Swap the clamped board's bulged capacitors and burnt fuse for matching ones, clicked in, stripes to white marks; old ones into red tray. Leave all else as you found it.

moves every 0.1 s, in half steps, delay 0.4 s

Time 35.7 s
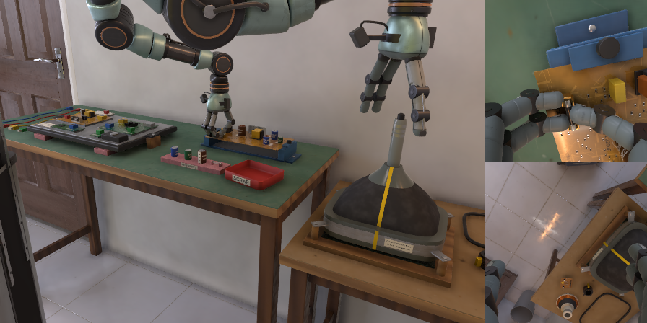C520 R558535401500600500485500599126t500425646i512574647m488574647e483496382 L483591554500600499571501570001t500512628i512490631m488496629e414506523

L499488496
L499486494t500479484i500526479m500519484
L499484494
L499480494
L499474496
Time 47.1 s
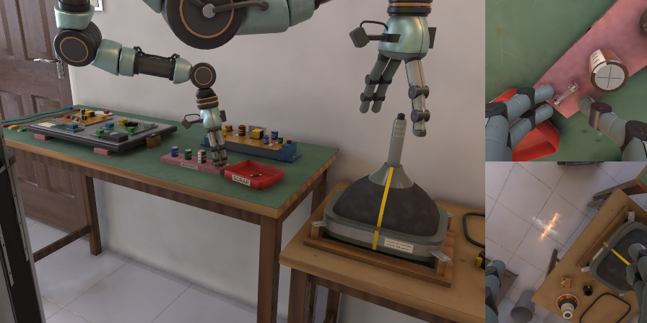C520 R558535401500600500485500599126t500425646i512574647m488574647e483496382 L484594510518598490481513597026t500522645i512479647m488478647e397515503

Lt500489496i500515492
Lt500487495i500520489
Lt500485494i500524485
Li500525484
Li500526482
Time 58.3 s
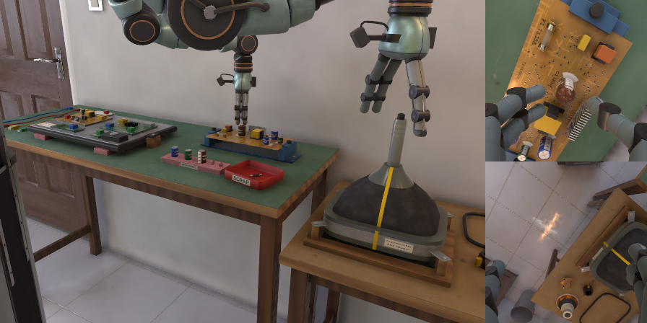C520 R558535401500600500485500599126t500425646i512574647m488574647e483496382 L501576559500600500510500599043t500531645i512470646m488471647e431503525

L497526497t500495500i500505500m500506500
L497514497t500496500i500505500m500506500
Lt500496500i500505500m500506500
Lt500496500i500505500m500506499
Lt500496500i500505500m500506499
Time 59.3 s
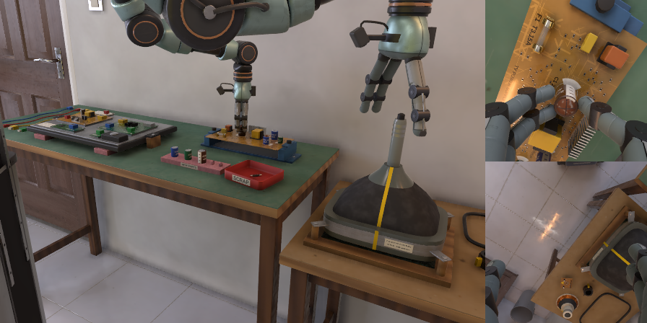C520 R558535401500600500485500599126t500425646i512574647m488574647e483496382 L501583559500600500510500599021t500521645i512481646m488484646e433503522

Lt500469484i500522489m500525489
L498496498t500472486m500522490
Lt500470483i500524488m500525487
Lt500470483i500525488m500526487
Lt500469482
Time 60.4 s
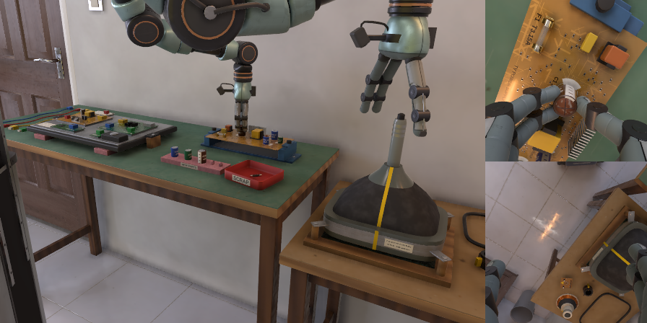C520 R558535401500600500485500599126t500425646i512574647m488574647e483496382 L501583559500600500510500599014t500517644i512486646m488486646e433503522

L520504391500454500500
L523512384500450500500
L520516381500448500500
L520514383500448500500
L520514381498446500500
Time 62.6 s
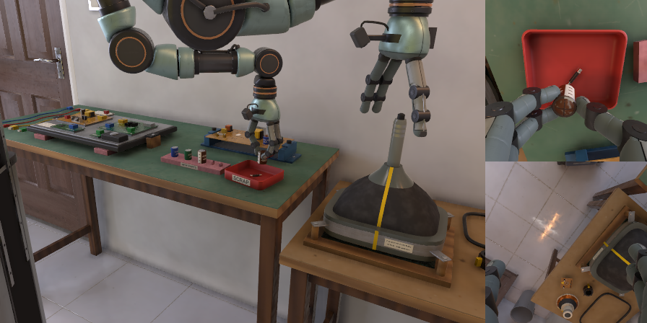C520 R558535401500600500485500599126t500425646i512574647m488574647e483496383 L514584494500600500427500569013t500516644i512486646m488486646e435518482

L498514498
L498532498
L498538498
L500530498
L500516498
hold
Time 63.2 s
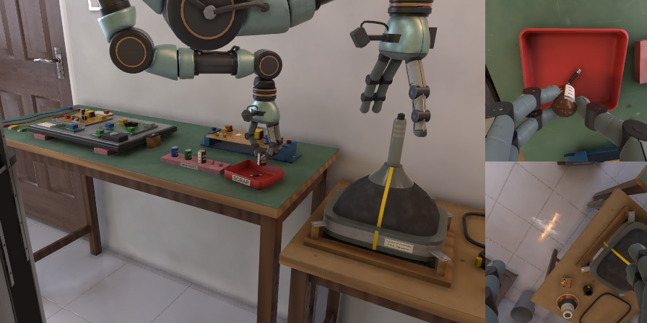C520 R558535401500600500485500599126t500425646i512574647m488574647e483496382 L514586495500600500427500569013t500516644i512486646m488486646e435518482

L498498500
hold
Lt500470483i500526487m500528485
L498500498t500489496i500509497m500510496
Lt500501500i500499500m500499500
L498500498t500502500i500498500m500498500
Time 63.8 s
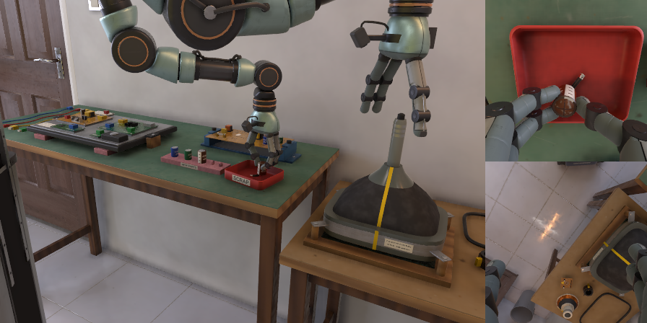C520 R558535401500600500485500599126t500425646i512574647m488574647e483496383 L514592494500600500427500569013t500516644i512486646m488486646e437518482

Lt500502500i500497500m500497500
L494484501t500503500i500497500m500497500
L489470505500496500500t500513500i500487500m500485500
L466468514500486500500t500513501m500487500
L440474526500476500500t500507501
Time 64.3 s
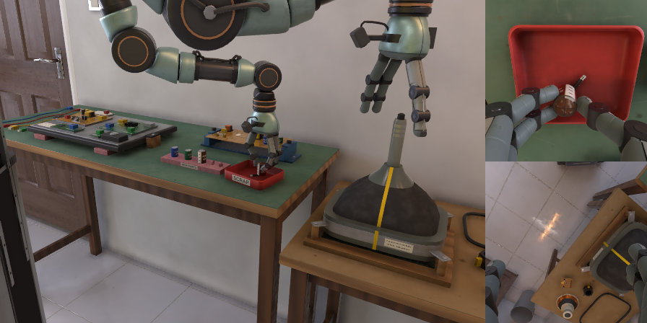C520 R558535401500600500485500599126t500425646i512574647m488574647e483496383 L514592495500600500427500569018t500519644i512484646m488484647e437518482

L426484533500470500500t500502501
L426488533500466500500m500499500
L426492533500464500500
L426492533500464500500
L427494533500464500500
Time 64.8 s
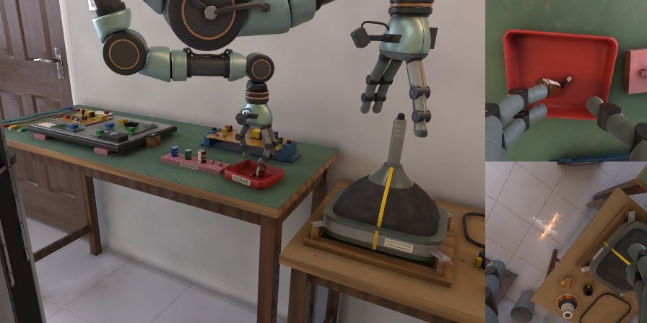C520 R558535401500600500485500599126t500425646i512574647m488574647e483496383 L507587498500600500421500562043t500531645i512471646m488471647e429519484

L427494533500464500500
L427492533500466500500
L431492532500470500500
L444494525498480500500
L459496518498488500500
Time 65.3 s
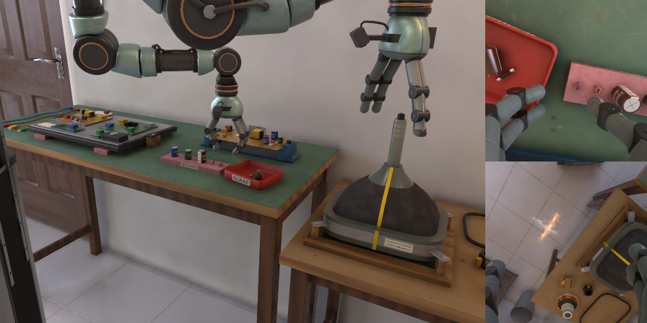C520 R558535401500600500485500599126t500425646i512574647m488574647e483496382 L488584507500600500406500533044t500531646i512470646m488470647e409519495

L477496509
hold
hold
hold
L498516498t500495500i500503501m500504500
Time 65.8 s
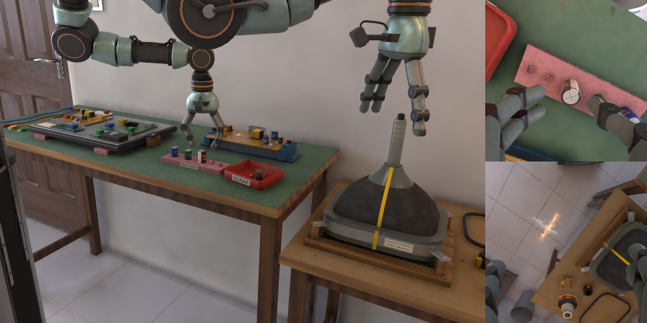C520 R558535401500600500485500599126t500425646i512574647m488574647e483496382 L472583514500600500401500511044t500531646i512470646m488470647e394512508

L498532498i500504501m500505500
L498534498t500494500i500505500m500505500
L500528498502500500500t500494500i500506500m500505500
L500514500t500494500i500506500m500505500
L498504498t500494500i500505500m500505500
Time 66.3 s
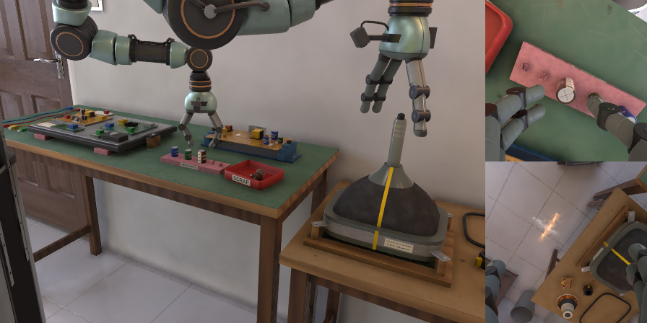C520 R558535401500600500485500599126t500425646i512574647m488574647e483496382 L472584515500600500401500510042t500530646i512470646m488471647e393512508

Lt500494500i500506500m500505500
Lt500494500i500506500m500505500
Lt500494500i500506500m500505500
Lt500499500i500501500m500505500
Lt500491496i500507497m500506498
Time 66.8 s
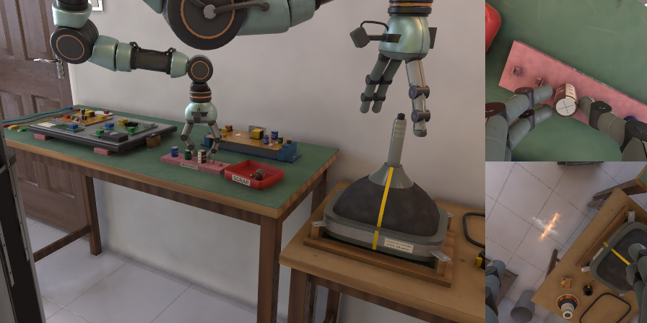C520 R558535401500600500485500599126t500425646i512574647m488574647e483496382 L472591515500600500401500510025t500521646i512478647m488478647e394514505

Lt500474486i500521491m500519492
Lt500461474i500532484m500530484
Lt500467480i500527487m500526487
Lt500470482i500526488m500525488
L500496498
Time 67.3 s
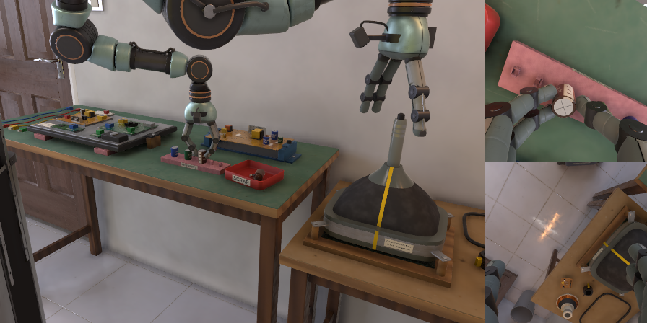C520 R558535401500600500485500599126t500425646i512574647m488574647e483496382 L471591515500600500401500510017t500517646i512482647m488483647e394514505

L500486498
L500474502500502500500
L513466520500516500500
L526466541500532500500
L537470555500552500500
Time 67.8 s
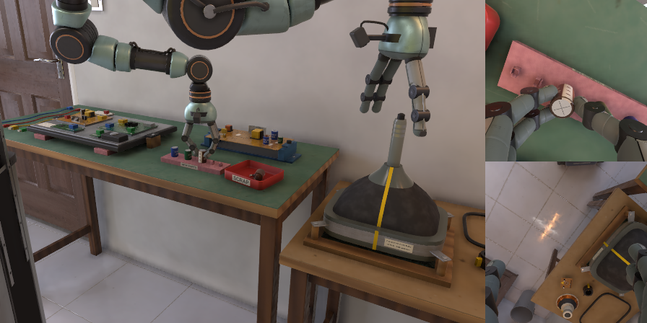C520 R558535401500600500485500599126t500425646i512574647m488574647e483496382 L471591515500600500401500510014t500514644i512483646m488484646e394514505

L543476564500568500500
L544480566500574500500
L544478566500578500500t500468481i500528486m500527487
L544478566502578500500t500465477i500531484m500530484
L543480562502576500500t500462473i500534481m500533482
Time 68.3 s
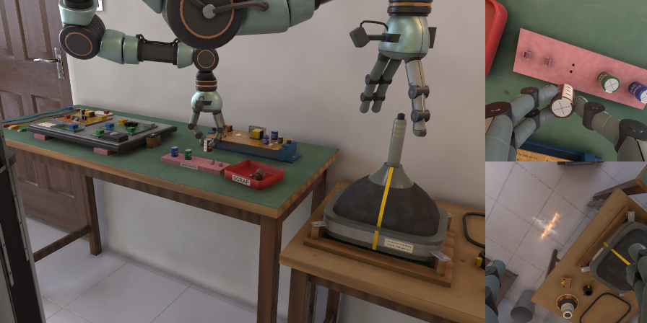C520 R558535401500600500485500599126t500425646i512574647m488574647e483496382 L477583523500600500405500532014t500514644i512483646m488484646e399511513

L543480564502578500500t500460471i500536480m500534480
L543480564500578500500
L543480564500576500500t500461472
L540480561500568500500
L532482550502548500500
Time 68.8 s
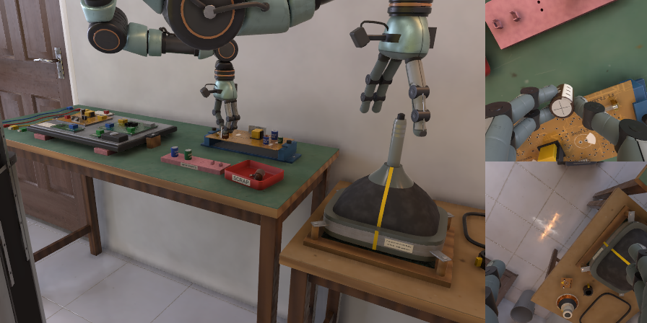C520 R558535401500600500485500599126t500425646i512574647m488574647e483496382 L489579540500600500448500585013t500514644i512483646m488484646e412508521

L522486534502526500500
L510492516
L503494503
hold
hold
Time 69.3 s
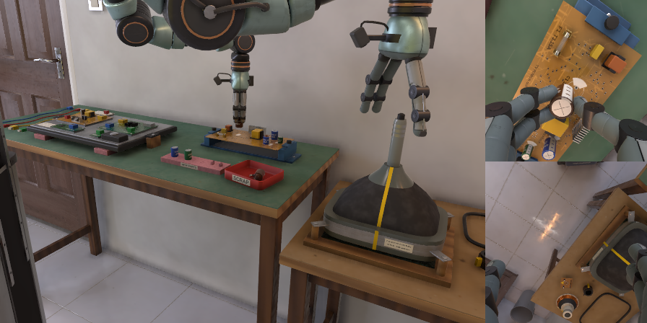C520 R558535401500600500485500599126t500425646i512574647m488574647e483496382 L500575557500600500505500600013t500514644i512483646m488484646e428503525

hold
L498498498
L498504500498500498500
L498516500495500497500
L498524502493498497500
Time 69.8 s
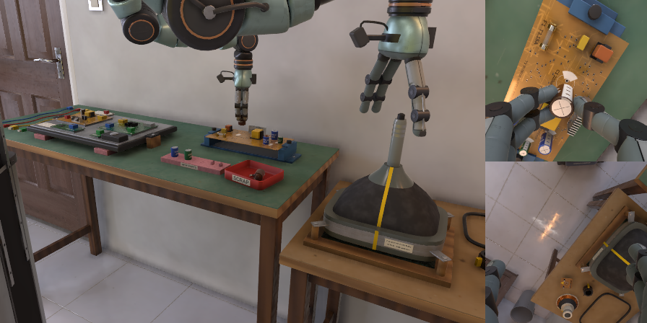C520 R558535401500600500485500599126t500425646i512574647m488574647e483496382 L501574559500600500510500600013t500514644i512483646m488484646e430502525

L498530500492498500500
L498526500494498499500
L498518498496500499500
L498510498
L498506498
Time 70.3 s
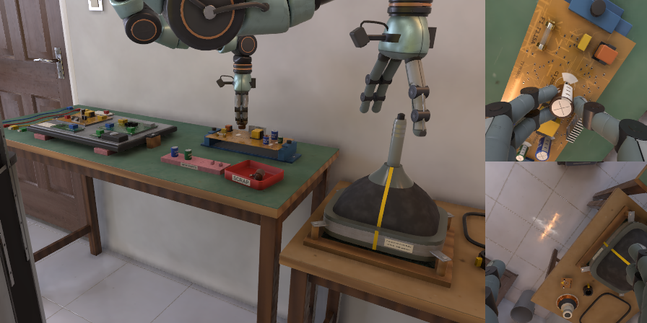C520 R558535401500600500485500599126t500425646i512574647m488574647e483496382 L501578560501600496509504600013t500514644i512483646m488484646e432502525

L498508498
L498512498
L498518498
L498522498t500462474m500535480
L497524497
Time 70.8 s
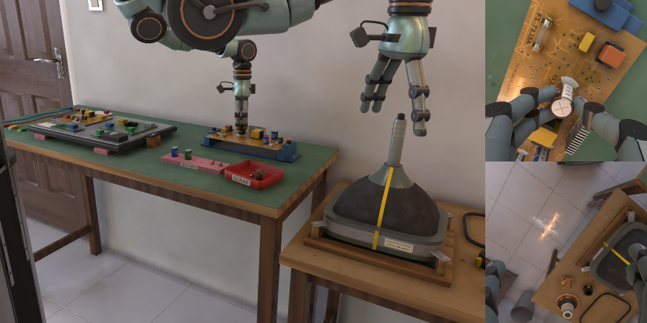C520 R558535401500600500485500599126t500425646i512574647m488574647e483496382 L501582560501600493509507599013t500514644i512483646m488484646e435501524

L498524498t500461472i500535481m500534482
L498526498
hold
L496522499
L495514497
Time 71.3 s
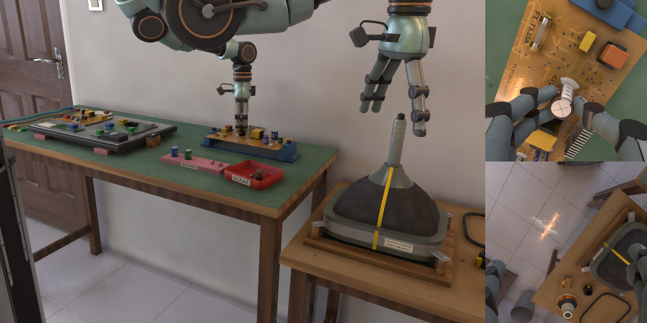C520 R558535400500600500485500599126t500425646i512574647m488574647e483496382 L502584560502600494509506599013t500513644i512483646m488484646e437501523

L495506497
L495500497
L497496497
L498494498
hold
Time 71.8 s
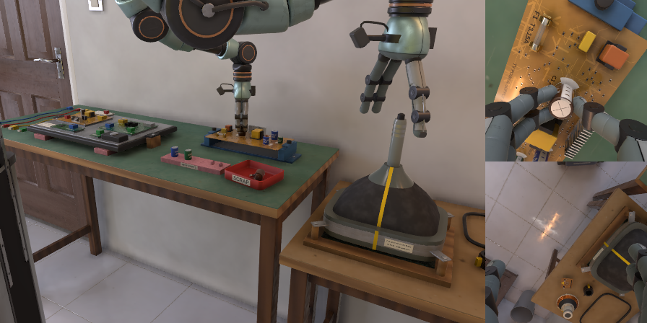C520 R558535400500600500485500599126t500425646i512574647m488574647e483496382 L502584560501600493509506599013t500513644i512483646m488484646e437501523

hold
L498496498t500469480i500528487m500527487
Lt500488495i500510497m500510497
L498498498t500501500i500499500m500499500
Lt500502500i500498500m500498500
L497488497t500503500i500497500m500497500
L501474494t500503500i500497500m500497500
L517464474502494500500t500512501i500490500m500490500
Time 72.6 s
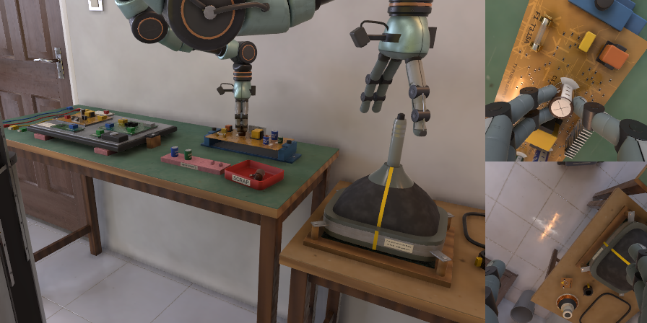C520 R558535401500600500485500599126t500425646i512574647m488574647e483496382 L502583560501600493509507599014t500514644i512482646m488483646e436501524

L534466451504490501500t500512501i500492500m500492500
L548480434506488501500i500495500
L555492426506486501500
L557500426506484501500
L549502436505486503500
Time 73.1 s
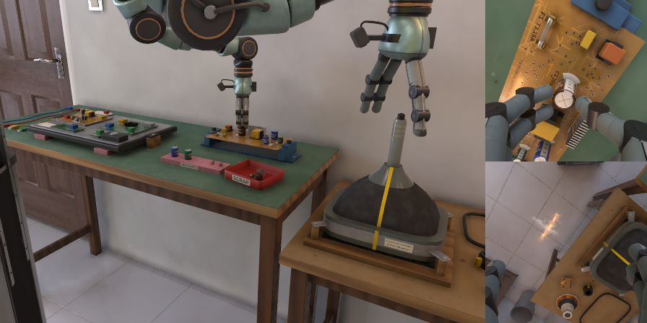C520 R558535401500600500485500599126t500425646i512574647m488574647e483496382 L503579558501600494507506600026t500520645i512477647m488477647e434502524

L537500448502492502500
L523500466502496500500
L509498484
L501498494
hold
